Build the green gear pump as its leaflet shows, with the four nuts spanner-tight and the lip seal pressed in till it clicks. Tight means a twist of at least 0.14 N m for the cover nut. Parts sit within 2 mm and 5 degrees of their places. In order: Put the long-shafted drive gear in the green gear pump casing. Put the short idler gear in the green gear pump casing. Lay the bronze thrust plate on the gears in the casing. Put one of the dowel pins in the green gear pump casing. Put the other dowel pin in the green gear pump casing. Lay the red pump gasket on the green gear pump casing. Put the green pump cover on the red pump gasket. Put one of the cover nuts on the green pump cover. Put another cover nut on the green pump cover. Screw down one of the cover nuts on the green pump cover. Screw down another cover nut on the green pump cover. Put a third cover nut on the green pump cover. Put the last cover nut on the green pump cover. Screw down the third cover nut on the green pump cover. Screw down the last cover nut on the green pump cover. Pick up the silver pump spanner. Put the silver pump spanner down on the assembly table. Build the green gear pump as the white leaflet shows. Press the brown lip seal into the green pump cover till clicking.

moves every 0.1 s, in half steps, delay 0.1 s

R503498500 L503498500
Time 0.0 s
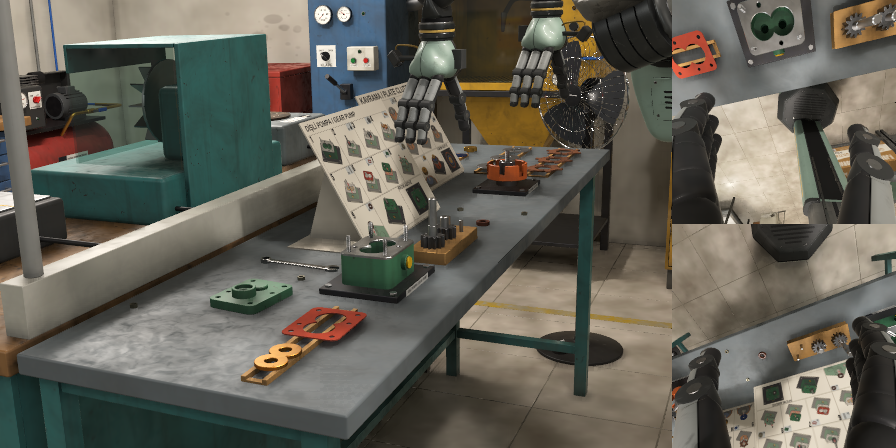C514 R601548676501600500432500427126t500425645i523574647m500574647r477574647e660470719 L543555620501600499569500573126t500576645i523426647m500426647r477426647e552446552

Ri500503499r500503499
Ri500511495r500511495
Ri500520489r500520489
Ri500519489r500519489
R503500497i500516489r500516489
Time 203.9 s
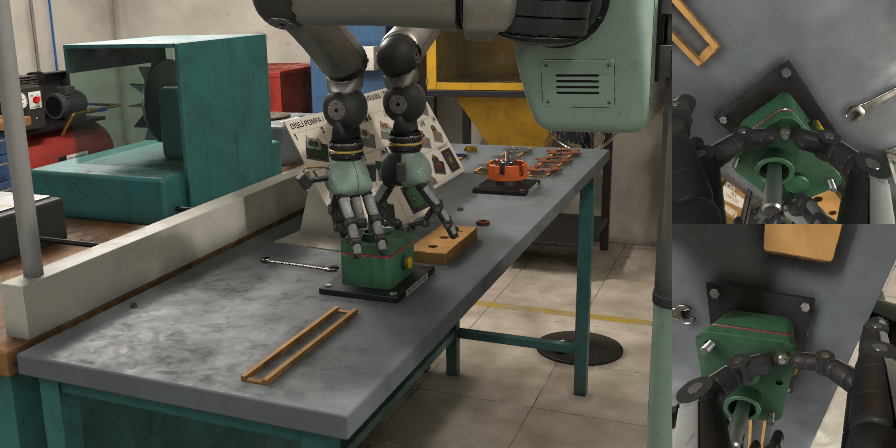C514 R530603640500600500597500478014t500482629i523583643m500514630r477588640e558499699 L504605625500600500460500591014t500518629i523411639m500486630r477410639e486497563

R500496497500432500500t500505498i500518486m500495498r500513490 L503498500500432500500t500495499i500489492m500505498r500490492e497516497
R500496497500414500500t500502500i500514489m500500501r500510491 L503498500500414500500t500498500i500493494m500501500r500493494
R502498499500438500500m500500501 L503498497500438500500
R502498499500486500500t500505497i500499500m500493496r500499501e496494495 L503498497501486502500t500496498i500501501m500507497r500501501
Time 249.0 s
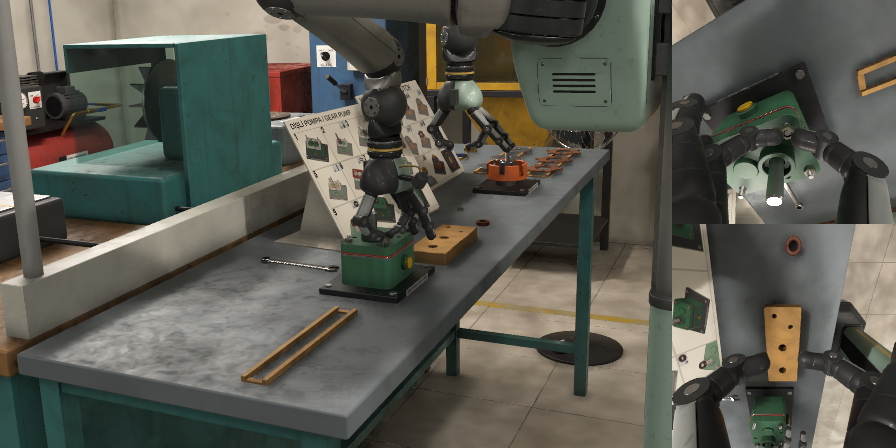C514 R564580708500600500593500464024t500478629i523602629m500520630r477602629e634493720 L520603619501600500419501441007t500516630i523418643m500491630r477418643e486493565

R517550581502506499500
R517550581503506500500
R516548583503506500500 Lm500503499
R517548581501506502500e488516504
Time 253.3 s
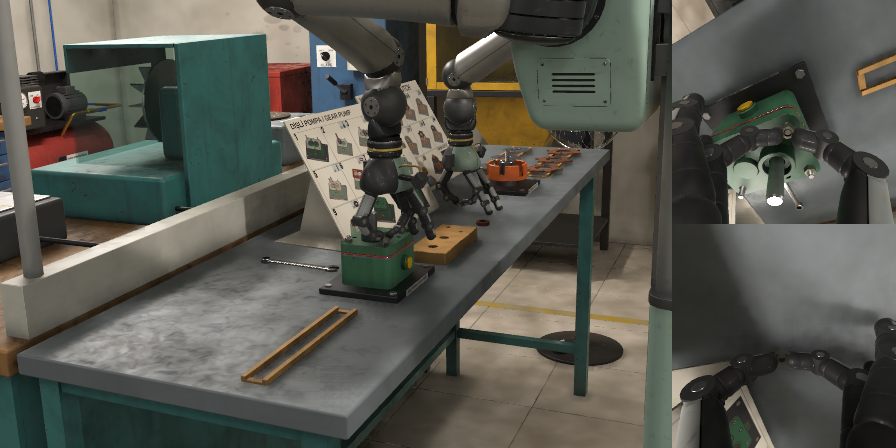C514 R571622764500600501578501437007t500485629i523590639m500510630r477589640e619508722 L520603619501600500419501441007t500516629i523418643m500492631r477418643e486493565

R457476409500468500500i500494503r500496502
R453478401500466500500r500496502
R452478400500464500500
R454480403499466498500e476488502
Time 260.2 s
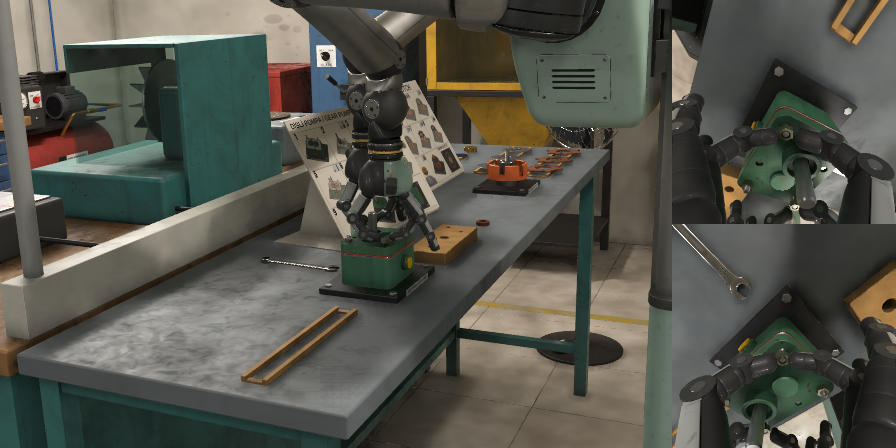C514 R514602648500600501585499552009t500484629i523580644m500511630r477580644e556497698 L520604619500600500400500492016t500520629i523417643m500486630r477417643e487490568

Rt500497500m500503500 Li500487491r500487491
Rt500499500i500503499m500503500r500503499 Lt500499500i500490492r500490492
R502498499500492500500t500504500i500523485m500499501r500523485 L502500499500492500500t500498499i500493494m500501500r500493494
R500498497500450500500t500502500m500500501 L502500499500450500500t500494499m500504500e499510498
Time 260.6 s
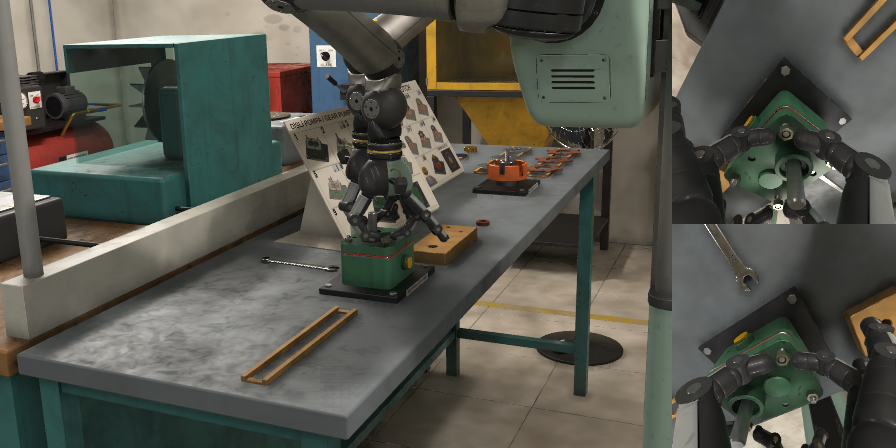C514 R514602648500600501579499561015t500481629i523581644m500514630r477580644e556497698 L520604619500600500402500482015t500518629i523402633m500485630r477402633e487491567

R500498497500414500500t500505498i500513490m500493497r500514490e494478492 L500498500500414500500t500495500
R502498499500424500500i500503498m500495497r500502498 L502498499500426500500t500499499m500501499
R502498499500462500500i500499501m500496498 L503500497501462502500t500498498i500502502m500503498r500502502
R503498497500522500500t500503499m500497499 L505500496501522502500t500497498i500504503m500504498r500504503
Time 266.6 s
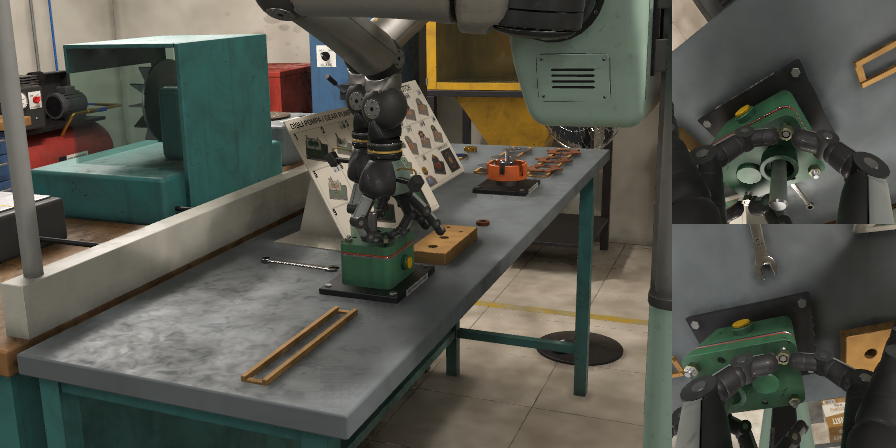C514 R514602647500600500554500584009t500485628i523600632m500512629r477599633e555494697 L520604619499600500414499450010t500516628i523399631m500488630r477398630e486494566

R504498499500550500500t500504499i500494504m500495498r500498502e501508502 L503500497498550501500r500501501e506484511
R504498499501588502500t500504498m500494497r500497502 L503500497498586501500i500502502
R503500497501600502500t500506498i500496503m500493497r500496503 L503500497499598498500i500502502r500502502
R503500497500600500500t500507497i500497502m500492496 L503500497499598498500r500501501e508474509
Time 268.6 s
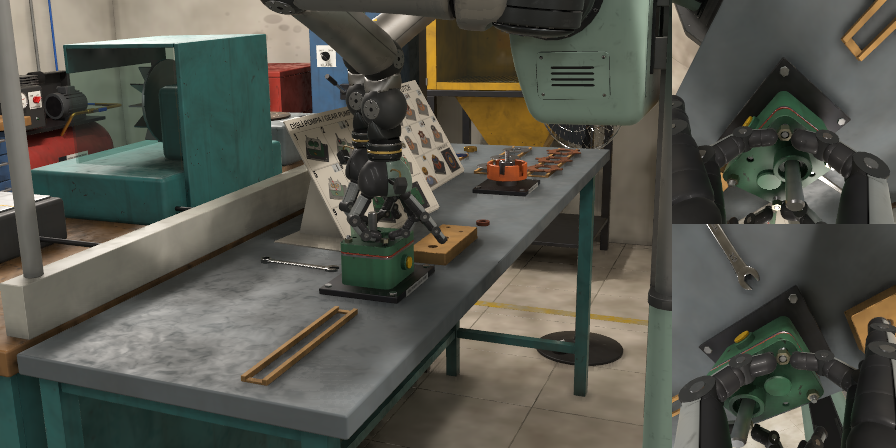C514 R514602647500600500579500561011t500484629i523586642m500513630r477585642e556497698 L520604618500600500402500481011t500516628i523405635m500487629r477402633e487492567

Ri500507495r500513492
R500500497501492502500t500503500i500515489m500499501r500516488 L500498497500492500500t500500501i500493494m500500502r500495496
R500500497501452502500 L502498499502452499500m500503502e496510493
R502498499500414500500t500505498i500506495m500494497r500504497e494478492 L502500499503414500500t500498500m500501500
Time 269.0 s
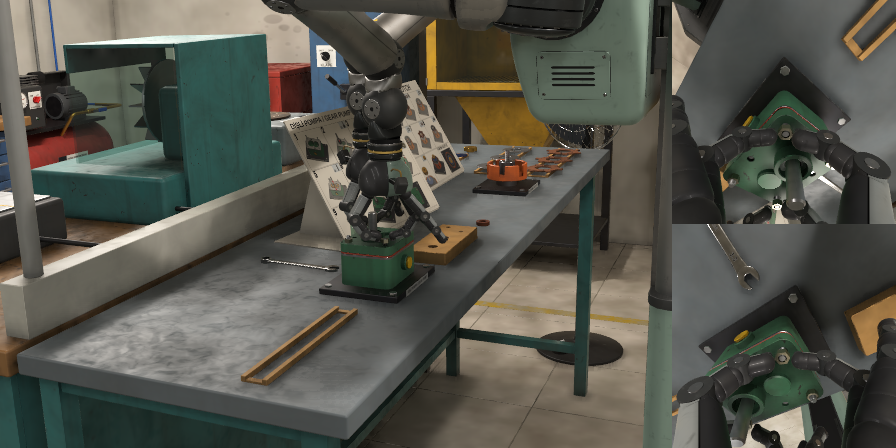C514 R514602647500600500578500563014t500483629i523594636m500514630r477597634e556497698 L520604619500600500402500479013t500517628i523403634m500486630r477401633e487492567

R500496500502424499500t500507496i500497502m500489494r500496503 L502498499500424500500t500494498i500501500m500507496r500500499
R500498500500460500500t500504498i500494505m500495497r500494505 L502498499500460500500t500496498i500503502m500503497r500501501
R502500499500522500500t500504498i500495504m500495498 L503500497500522500500t500496499i500505504m500503499r500501501
R503498497500572500500i500495504m500494498r500495504 L503500497500572500500m500503499
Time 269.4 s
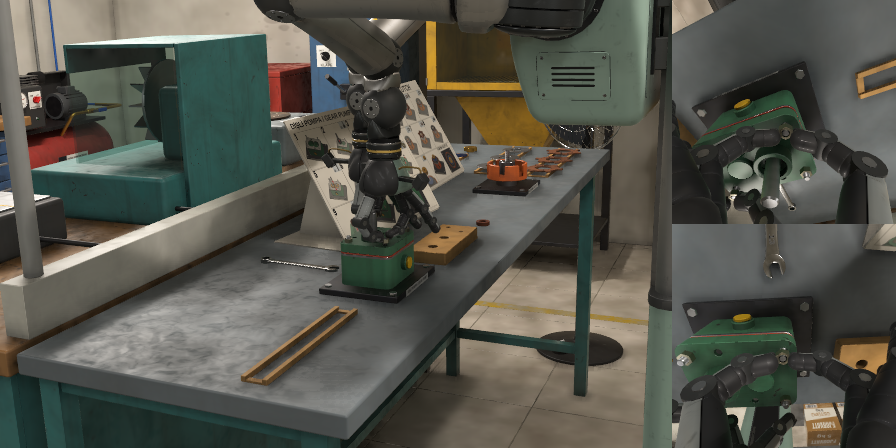C514 R514602647500600501541500591008t500486628i523598632m500511629r477599632e555493697 L520604619500600500422500437008t500515628i523400631m500489629r477401632e486495566

R503500497500594500500t500505498i500496503m500493497r500495503 L503500497500594500500t500496499i500503503r500501500e508476509
R503500497501598502500t500506497i500496503m500492496r500496503 L503502497498598501500i500503503m500504498r500501501
R503500497501596502500i500497502m500491495r500496503 L503502497498596501500i500504502r500501501
R503500497500590500500t500507497i500497502m500490495r500496503 L502502496499590498500i500501500r500504503
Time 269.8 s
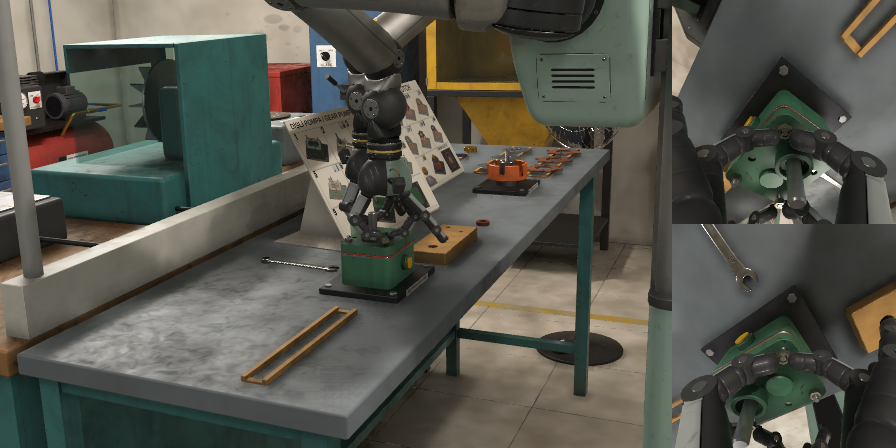C514 R514602647500600501586500551007t500486628i523592637m500511630r477592637e556498698 L520604619500600500400500494008t500514628i523404635m500489629r477402633e487490567

R502500496500556500500i500497502m500489494 L502502496499556498500i500500499r500501501e506486508
R500500497500520500500t500508496i500496503m500488494r500497502 L502500496500520500500i500501501
Ri500495503m500488493r500496502 Lm500505498r500501500
Rr500496502 Li500503502r500501500
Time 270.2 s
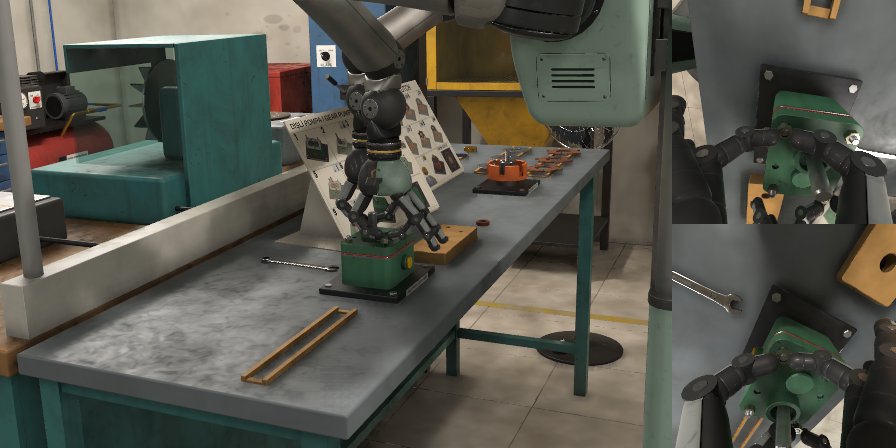C514 R514602647500600500600500509007t500486629i523589640m500511630r477588640e557501699 L520604619500600500407500536008t500514628i523406636m500488629r477403634e488486569

R503500497500496500500t500505497i500499501m500491495r500498501 L502502496500498500500t500497499i500501501m500504498
R503500497500486500500t500502499i500502499m500497499r500502499 L502502496500488500500t500499499i500499499m500501499r500499500
R502500499500470500500t500499500i500502499m500501500e496490498 L503502497500472500500t500501500m500499500r500498499
R502500499500434500500i500501499r500502499 L503502497500436500500r500499500
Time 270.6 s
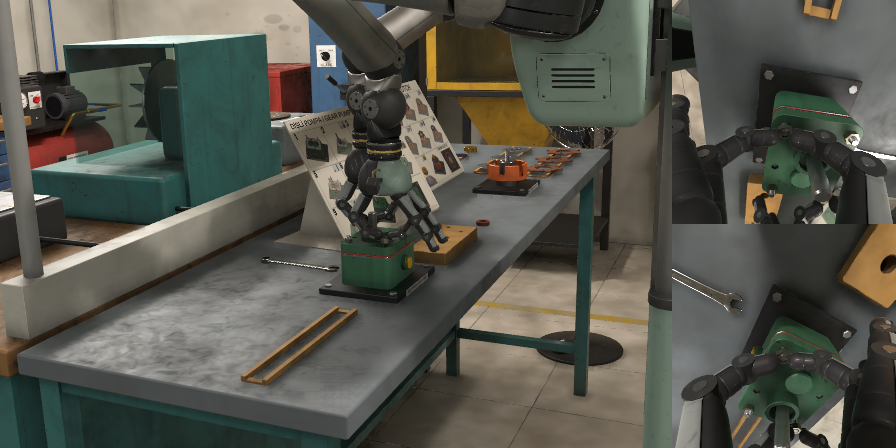C514 R514602647500600500599500513007t500486629i523588641m500511630r477586641e557500699 L520604619500600500405500532007t500514628i523408637m500489629r477404635e488487568

R502500499500408500500t500499500i500501499 L502500499501408502500t500501500m500498500
R502498499500432500500t500498500m500502500 L502500499501432502500t500501500
R503498497500474500500t500497500i500501499m500503500 Lt500501500
Ri500501499 L502498499500496500500t500501500m500499500
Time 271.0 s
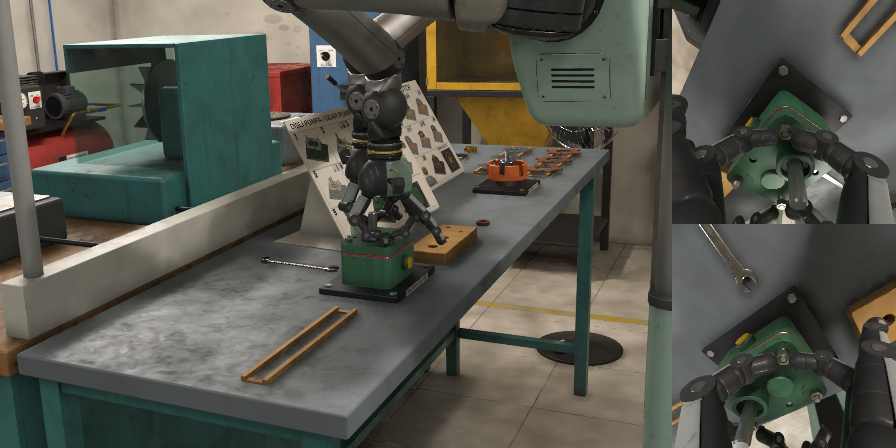C514 R514602647500600500580500560010t500485629i523583644m500512630r477588640e556497698 L520604619500600500401500484011t500516628i523407636m500487629r477404635e487491567

Rt500499500i500510493r500506496 Lt500501500
R500500497501492502500t500503501i500522484m500499501r500515489 L502498499502492499500t500500501i500490493m500500502r500493494
R499500498501452502500t500502500 L502500499502452499500e496510493
R499498498500414500500t500505498i500514489m500494497r500507494e494478492 L502500499502412499500t500496499i500495496m500505498r500495496
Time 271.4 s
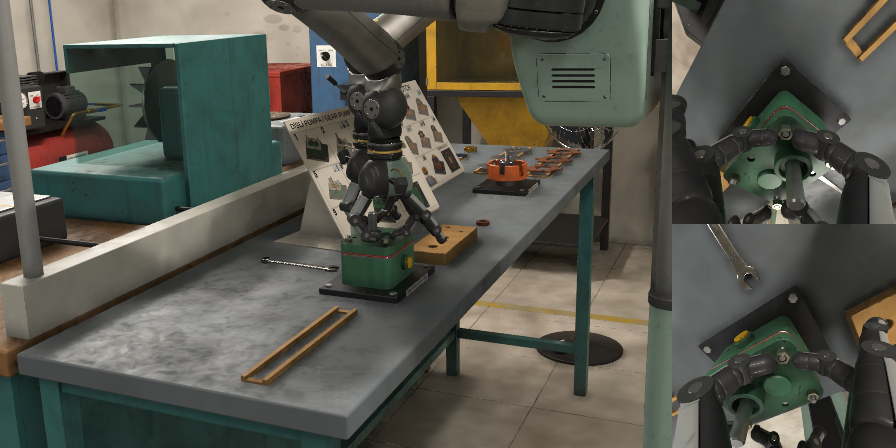C514 R514602647500600500579500562014t500483629i523584643m500515630r477591638e556497698 L520604619500600500402500481012t500516628i523406636m500486629r477404635e487492566

R502496499502424499500t500503498i500504496m500496497r500500499 L502498499500424500500t500495498i500502501m500506496r500501500
R502498499500462500500t500503499i500501499m500496498r500498501 L503498500501462502500t500496499m500504498r500503502
R503500497500522500500t500503499i500500499 L503500500501522502500r500503503
R502500499500572500500t500503499i500501499m500496499r500502499 L503500497500572500500t500496499i500498499m500503499r500504503
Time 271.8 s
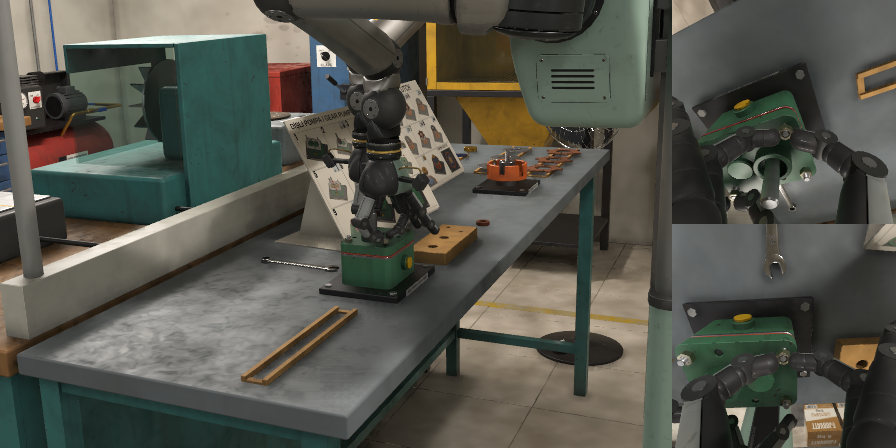C514 R514602647500600500539500592008t500486628i523597634m500512629r477596634e555493697 L520604619500600500423500436008t500515628i523403634m500489629r477401632e486494565

R502500499500594500500t500504498i500501499m500494497r500502498 L503500497497594500500i500498498r500505504
R503500500501598502500t500504498i500501499m500493497 L503500497497598500500e510474515
R503500497501600502500t500505498m500492497r500499501 L503502497498600501500t500496498i500501500m500504498r500503502
R503500497500592500500t500506497i500501499m500491496r500495504 L503500497500590500500i500504503m500505498
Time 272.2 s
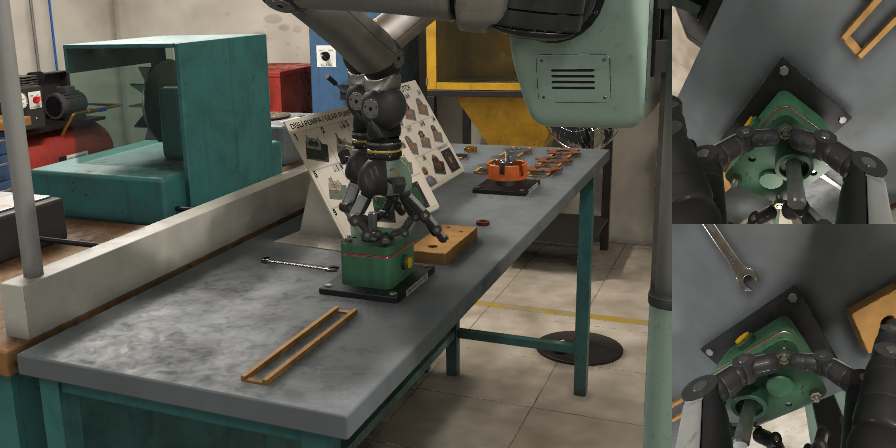C514 R514602647500600501586500551007t500487628i523594636m500512629r477596634e556498698 L520604619500600500400500493008t500514628i523403634m500489629r477405636e487490567

R503500497500556500500i500501499m500490495 L502500496500556500500t500495498i500505504m500506497r500503502
R503500497500520500500t500507496i500501499r500497502 L503500497500520500500i500505503m500507497
Rt500508496i500501499m500489494r500498501 Li500504503m500508496r500503502
Ri500501499m500488494r500497502 Lt500494497i500504502r500503502
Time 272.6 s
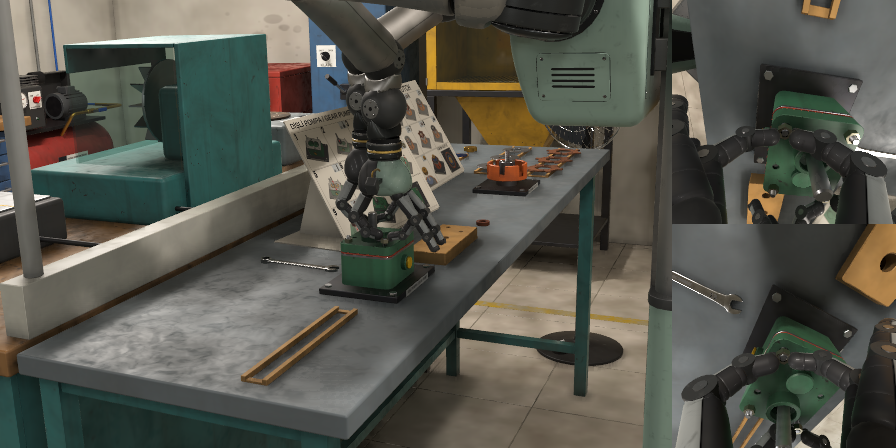C514 R514602647500600501600500509007t500487628i523591639m500511630r477592638e557501699 L520604619500600500407500536007t500514628i523408637m500489629r477408637e488487568

R502500499500496500500t500506497i500501499m500491495r500497502 L503502497500498500500t500495498i500502501m500507497
R502500499500486500500t500502499i500502499m500497499r500500501 L502502499500488500500t500498499i500500499m500502499r500499500
R502500499500470500500t500499500m500501500r500502499 L502502499500470500500t500501500i500498499m500499500r500498499
R502500499500434500500e493482495 L502502499500434500500e494516492
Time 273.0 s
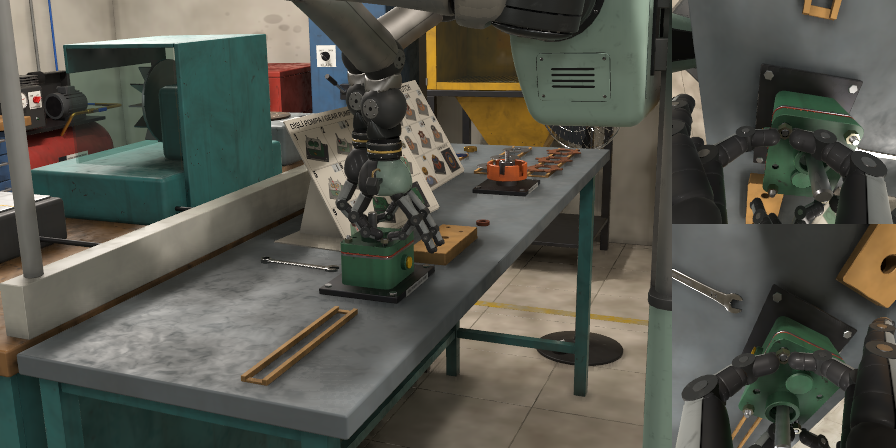C514 R514602647500600500599500513007t500487629i523588641m500511630r477590639e557500699 L520604619500600500406500533007t500514628i523411639m500489629r477410639e488487568

R502500499500408500500t500498500r500501499 L502500499500408500500t500502500m500498500
R502498499500432500500m500502500r500501499 L502500499501432502500
R503498497500476500500t500498500m500502500r500500499 L502500496501474502500t500502500m500498500
Rt500498500
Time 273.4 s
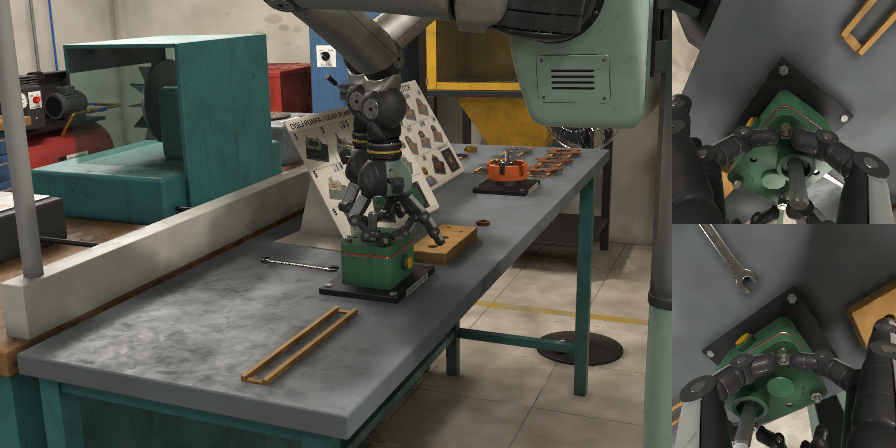C514 R514602647500600500580500560010t500485629i523590640m500513630r477590639e556497698 L520604619500600500401500484011t500516628i523409638m500487629r477409638e487491567

Rr500502499 L502498499
R502498499500492500500t500502501i500513489m500499501r500515488 L502498499500492500500t500498501i500488491m500500501r500489491
R499500498500452500500t500501500m500500501r500515488 L500498500502450499500m500501501
R499498498500414500500t500505498i500510492m500494497r500511491 L500498500502414499500t500496499i500493494m500504499r500493494e494520489
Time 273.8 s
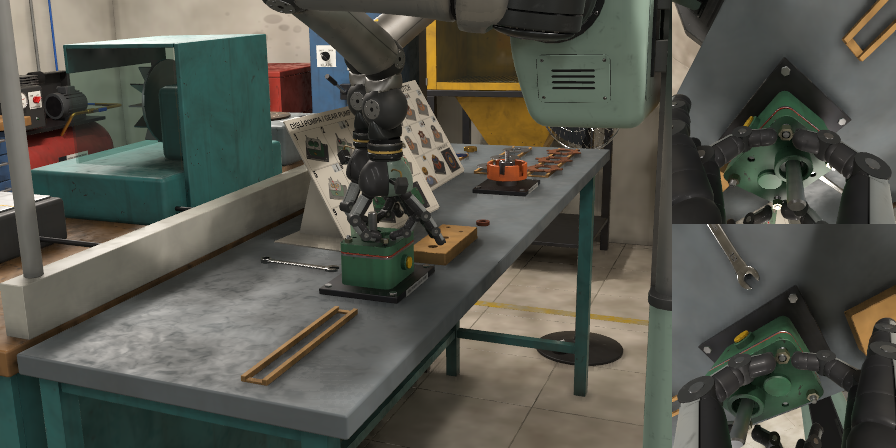C514 R514602647500600500578500563013t500484629i523592638m500514630r477591639e556497698 L520604619500600500402500479013t500517628i523406636m500486630r477406636e487491567

R500498497500422500500t500503498i500504496m500496497r500504497 L502500499500424500500i500499499m500504498r500500501
R502498499500460500500t500503499i500502499m500496498r500501499 L504498499500462500500t500496498i500502502m500504498r500503503
R503498500500522500500t500503499e496500495 L504498499500522500500i500504503r500504503
R504500499500574500500i500496503m500495498r500499501 L503500497500572500500i500503503
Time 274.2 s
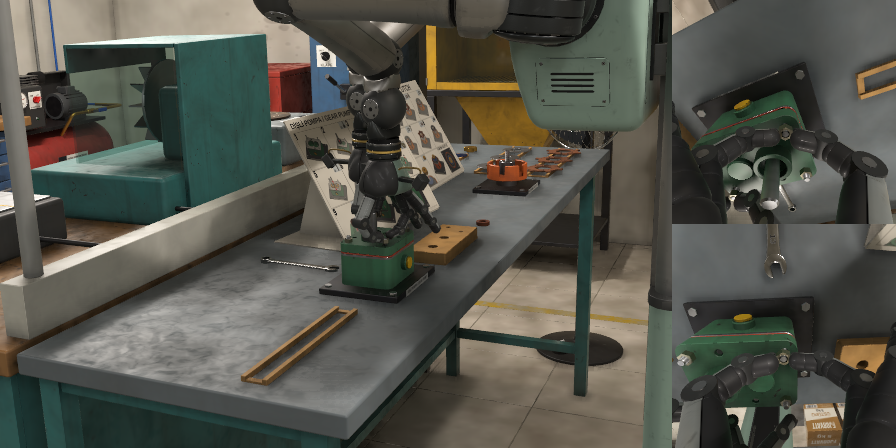C514 R514602647500600500539500592008t500486628i523599632m500512629r477599632e556494697 L520604619500600500423500436008t500515628i523399631m500489629r477400632e486495565

R503500497500596500500t500504498i500495504m500494497r500497502 L503500497500596500500t500496499m500503499
R503500497500596500500t500505498i500494504m500493497 L503500497498596501500i500503502m500504499r500502502e507474512
R503500497501596502500i500495504r500497502 L503500497498596501500t500495498i500501501m500505498r500503502
R503500497501592502500t500506497i500495503m500492496r500495504 L503502497500590500500i500502501m500506497r500504503
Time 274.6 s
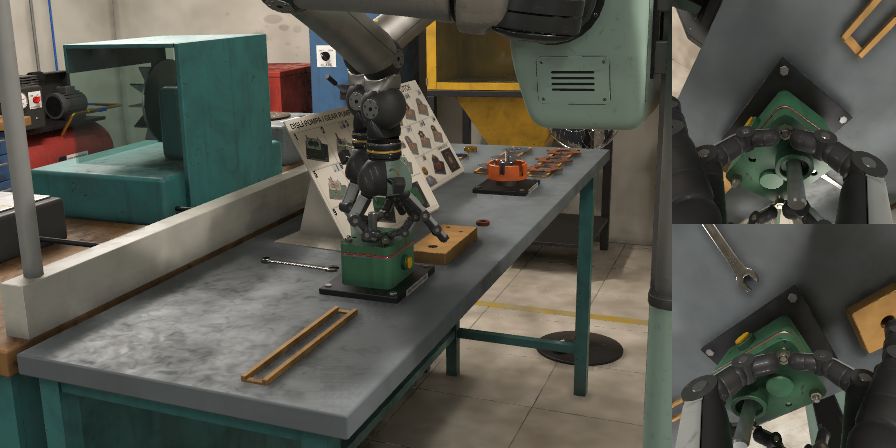C514 R514602647500600500586500551007t500486628i523595635m500511629r477596635e556497698 L520604619500600500400500493008t500514629i523403634m500489629r477404634e487490567

R503500497500556500500t500507497i500495503m500490495r500493504 L503502497500554500500t500494497i500503502m500507496r500504503
R502500499500518500500t500507496i500496503r500494504 L502500499500518500500m500508496r500504503
Rt500508496i500495503m500489494r500495503 Lt500493497i500505503m500509496r500505503
Ri500494503m500488494r500494504 Li500506504m500510495
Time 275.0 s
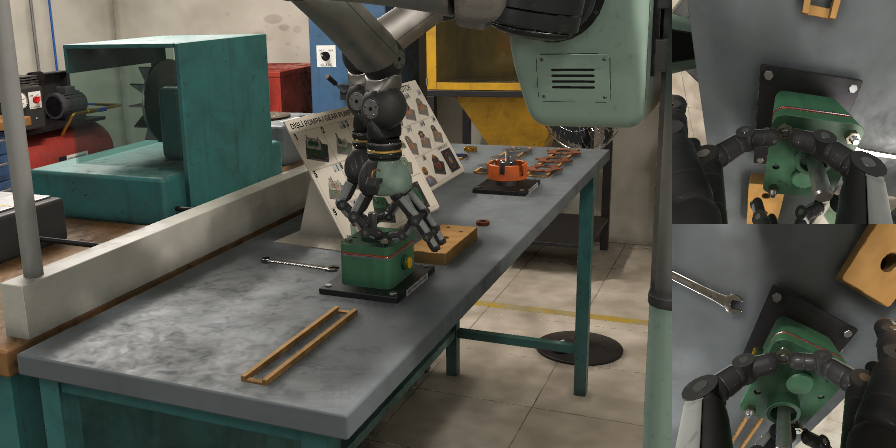C514 R514602647500600500600500509007t500487629i523589639m500512630r477589639e557500699 L520604619500600500407500536007t500514628i523406636m500489629r477408638e488487568

R503500497500498500500t500506497i500497502m500490495r500495503 L503502497500498500500t500494497i500504502m500508496r500502501
R503500497500486500500t500502499i500502499m500497499r500501500 L503502497500488500500t500498499i500499499m500503499r500498499
R502500499500468500500t500499500i500504498m500501500r500504497 L503502497500470500500t500501500i500496497m500499500e499504498
R502500499500432500500 L502502499500434500500r500498499
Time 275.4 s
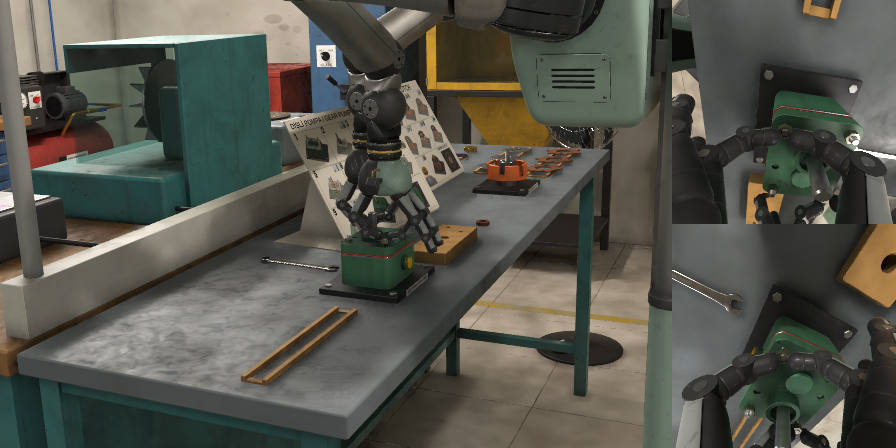C514 R514602647500600500599500510007t500487629i523585642m500511630r477585642e557500699 L520604619500600500406500535007t500514629i523412639m500489630r477412640e488487568

R502500499502408499500t500498500m500502500e492480494 L502500499500408500500t500502500
R502500499502434499500 L502500499500432500500m500498500
R503498497500474500500t500498500m500502500 L502500496500472500500t500502500i500499500m500498500
R503498497t500498500
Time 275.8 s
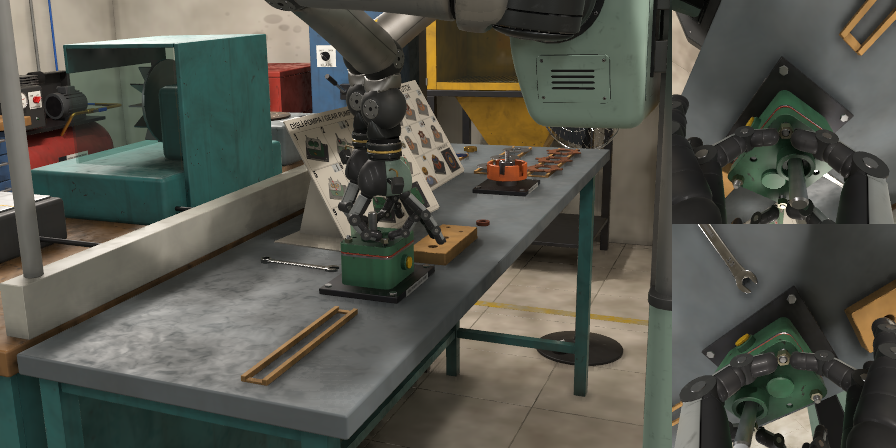C514 R514602648500600501581500559011t500485629i523588640m500513630r477589639e556497698 L520604619500600500401500484010t500516628i523408637m500488630r477410639e487491567

Rt500498500
R502498499500492500500t500502501i500515489m500499501r500514490 L502498499501492502500t500498500i500491493m500501501r500488490
R499498498500452500500t500501500m500500501 L500500500501452502500t500499500m500499501
R499498498500414500500t500505498i500509493m500494497r500508494 L500500500503414500500t500496499i500495496m500504498r500492494
